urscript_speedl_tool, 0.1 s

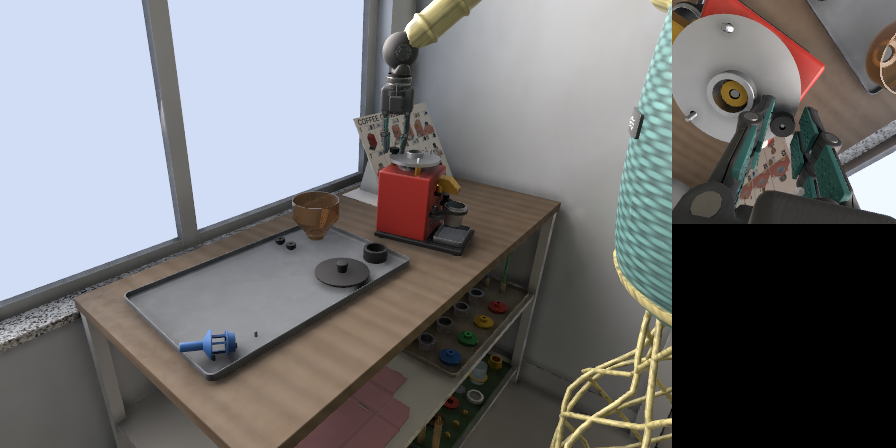R 158 303 1163, 0 100 0, -98 0 22, 29. Base. Camera 1327, 0 42 91, 100 -1 0

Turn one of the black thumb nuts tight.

speedl(in_tool([0.000, 0.000, 0.000, 0.00, 0.00, 0.00]), a=5)
rq_move(227)
set_base([0.000, 0.000, 0.00])
